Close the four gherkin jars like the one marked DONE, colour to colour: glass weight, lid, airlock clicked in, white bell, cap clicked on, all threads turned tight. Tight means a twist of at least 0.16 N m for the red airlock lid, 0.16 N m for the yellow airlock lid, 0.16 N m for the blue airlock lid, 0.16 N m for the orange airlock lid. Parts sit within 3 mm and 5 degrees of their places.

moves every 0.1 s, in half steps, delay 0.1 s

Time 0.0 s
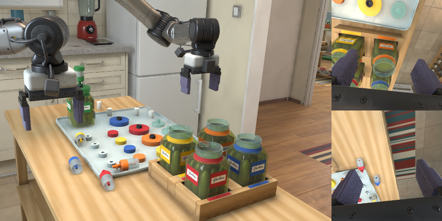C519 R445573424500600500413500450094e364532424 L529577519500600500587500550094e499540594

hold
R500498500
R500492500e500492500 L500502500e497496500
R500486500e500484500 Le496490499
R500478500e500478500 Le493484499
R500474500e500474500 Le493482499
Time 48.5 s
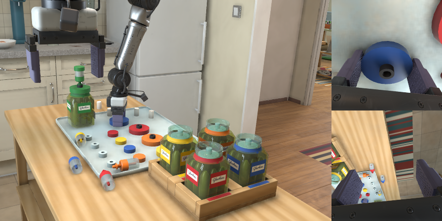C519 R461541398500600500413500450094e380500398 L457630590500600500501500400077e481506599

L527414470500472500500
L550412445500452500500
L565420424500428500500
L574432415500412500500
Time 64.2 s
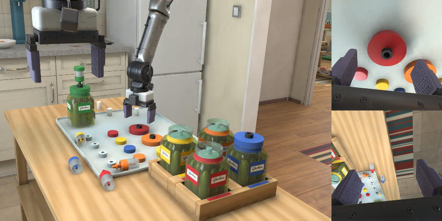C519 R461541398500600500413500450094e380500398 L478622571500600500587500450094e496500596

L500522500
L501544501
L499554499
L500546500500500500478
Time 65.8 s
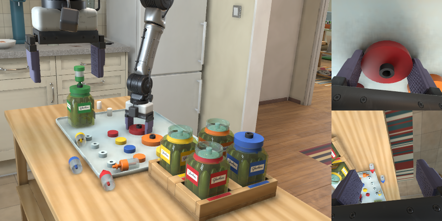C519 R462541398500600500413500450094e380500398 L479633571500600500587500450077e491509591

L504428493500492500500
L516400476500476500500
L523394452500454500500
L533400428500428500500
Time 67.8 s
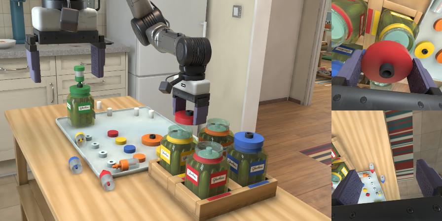C519 R461541398500600500413500450094e380501397 L524587471499600500421499562077e486537543

L548510395500422497500
L536520425500450497500e505498405
L521526459499476499500e507494451
L510520490
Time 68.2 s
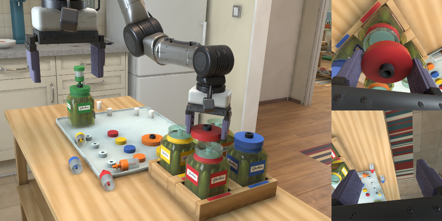C519 R462541398500600500413500450094e380500397 L532590455500600500404500527077e486538522

L501508499500498500500
L500502500
hold
L501504501
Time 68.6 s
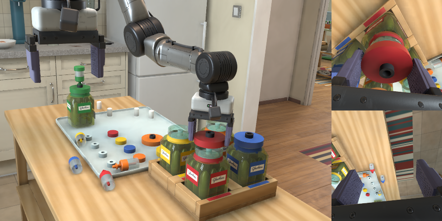C519 R462541398500600500413500450094e380500398 L532591454500600500403500526077e486538521

L501516501
L500528500
L499526501
L500514500
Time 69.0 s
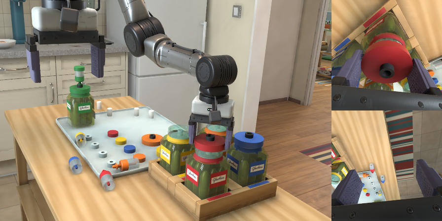C519 R462541398500600500413500450094e380500398 L532595455500600500403499526077e485538521

hold
L500500500
hold
hold
L500502500500526500500
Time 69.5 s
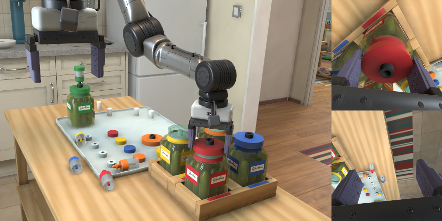C519 R462541398500600500413500450094e380500398 L532596455500600500403500526077e485538521

L500504500500558500500
L501502499500588500500
L501502499499608499500
L501502499499618499500e552476527
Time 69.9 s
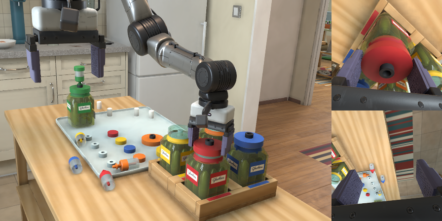C519 R462541398500600500413500450094e380500398 L532596455500600500433500574077e492535524

L501502499499622499500
L501502499499622499500
L501502499499620499500
L501502499499620499500
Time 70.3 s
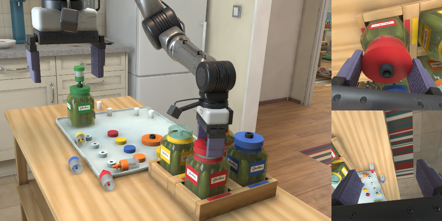C519 R462541398500600500413500450094e380501397 L532597455500600500503500600077e502530527

L501502499499620499500
L501502499499622501500
L500502497499620501500
L500502497499620501500
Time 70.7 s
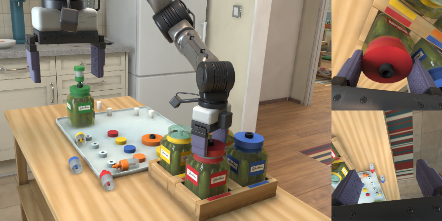C519 R462541398500600500413500450094e380501397 L532597455500600500585500553077e509524528

L500502497499620501500
L499502499499622501500
L499502499499622501500
L499502499500620500500
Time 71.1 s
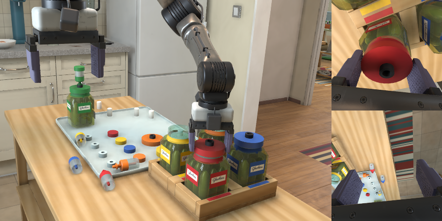C519 R462541398500600500413500450094e380501397 L532597454500600500598500479077e515519528

L499502499500620500500
L499502499500622500500
L499502499500620500500
L500502500500620500500
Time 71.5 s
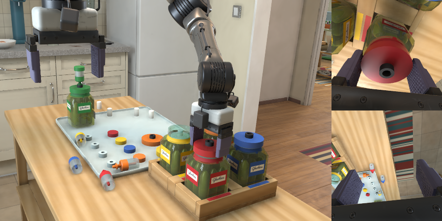C519 R462541398500600500413500450094e380501397 L532597455500600500547500412077e520514527

L500502500500622500500
L500502500501622499500
L500502500501620499500
L500502500501620499500
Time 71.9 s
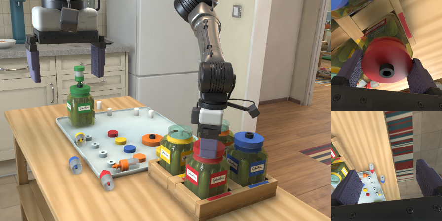C519 R462541398500600500413500450094e380501397 L532597455500600500453500412077e523510525

L500502500501616499500
L500502500501598499500
L500502500501572499510
L500502500501540499509
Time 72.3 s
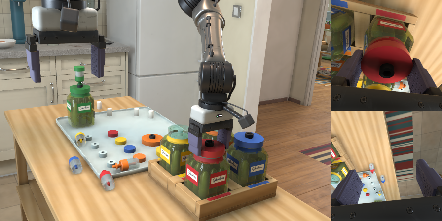C519 R462541398500600500413500450094e380501397 L532597455500600500407500463077e526507523

L500500500501516499500
hold
L501500499500492500500
L501500499500456500500
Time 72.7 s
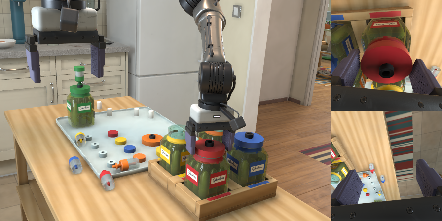C519 R462541398500600500413500450094e380501397 L532597455500600501405500470086e526507523

L500500500500420500500
L499500499500400500500
L499500499500396500500
L500500500500396500500
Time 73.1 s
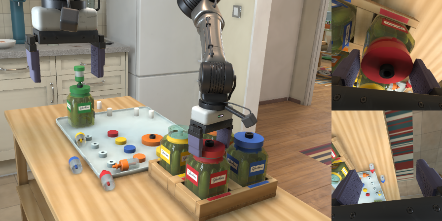C519 R462541398500600500413500450094e380501397 L532597454500600500444500417086e524510524

L501500501500396500500
L501500501500396500500
L500500500500396500500
L499502499500398500500
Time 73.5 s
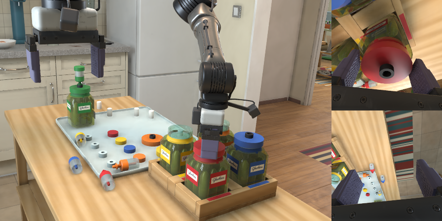C519 R462541398500600500413500450094e380501397 L532597455499600500507500400086e521513526

L499502499500398500500e489512503
L500500500500396500500
L503498500500396500500
L499500501500396500500
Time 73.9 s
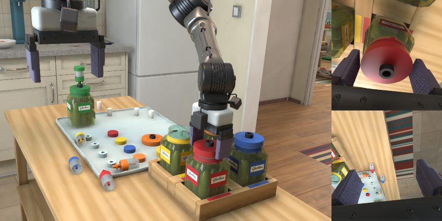C519 R462541398500600500413500450094e380500397 L532597454500600500579500438086e518516527

L497502500500402500486
L500500500500438500500
hold
hold
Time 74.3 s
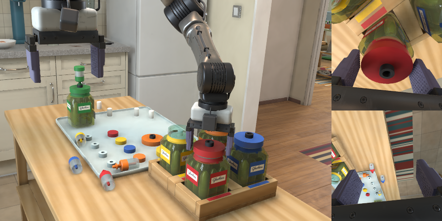C519 R462541398500600500413500450094e380501397 L532597454500600500598500480078e515519528

L500500500500500500500
hold
L500500500500508500493
L500500500500548500504
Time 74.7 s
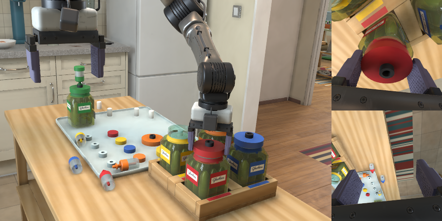C519 R462541398500600500413500450094e380501397 L532597454500600499597500475077e515519528

L500502500500592500500
L500502500500616500500
L500502500501620499500
L500502500501620499500
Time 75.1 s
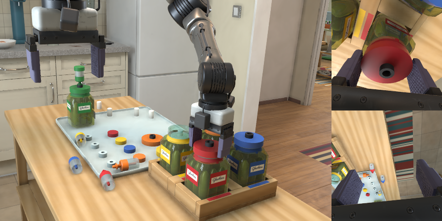C519 R462541398500600500413500450094e380501398 L532597455500600500548500412077e519515527

L500502500500620500500
L500502500500620500500
L500502500500620500500
L501502499500622500500
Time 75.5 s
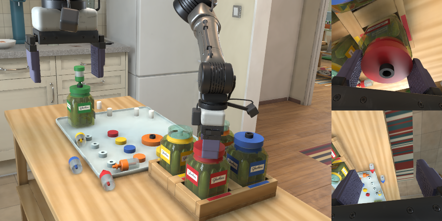C519 R462541398500600500413500450094e380501398 L532598455500600500463500407077e523511525

L501502499500616500500
L501502499500594500500
L501500499500568500500
L501500499500542500500
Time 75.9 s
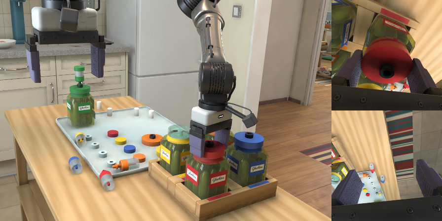C519 R461541398500600500413500450094e380501398 L532598454500600500418500443078e525508523

L500500500500526500500
hold
L499500501
L499500501500504500500
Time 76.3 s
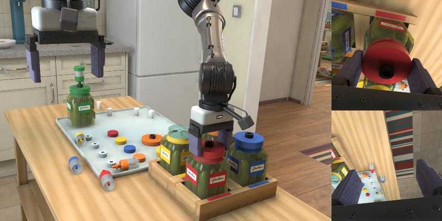C519 R462541398500600500413500450094e380501397 L532598454500600500414500449076e525508523

L499500501500504500504
L499500501500504500512
hold
hold
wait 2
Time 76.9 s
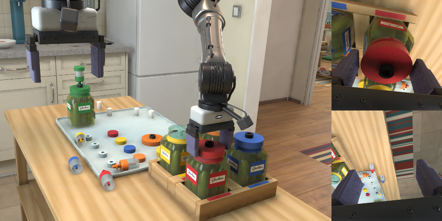C519 R462541398500600500413500450094e380501398 L532598455500600500413500450088e525508523

hold
L500470500
L499444504500498500506
L491440528499484499500
L476458558500466500500
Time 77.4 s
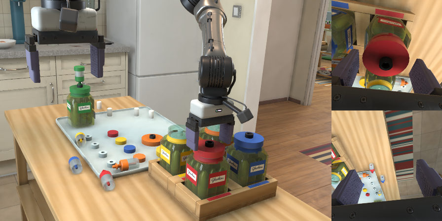C519 R462541398500600500413500450094e380501398 L531589456500600500415500447090e528503528

L460478593501436501500
L453488612500412500500
L449498621500402500500
L447506623500402500500
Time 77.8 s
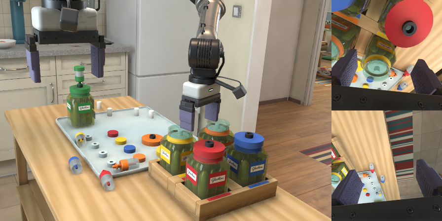C519 R462541398500600500413500450094e380501397 L522585478501600500457500410094e530498548

L447514623499404501500
L447518623500404503500
L450524623501404501500
L450528620500406500500
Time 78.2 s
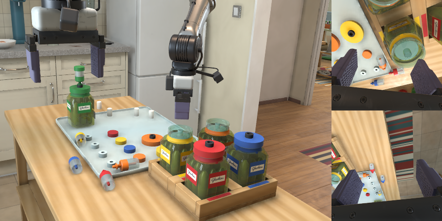C519 R462541398500600500413500450094e380501397 L511589504500600500524500403094e527492565

L449536619500406500500
L450542617500404500500
L452552613500402500500
L453562609500402500500
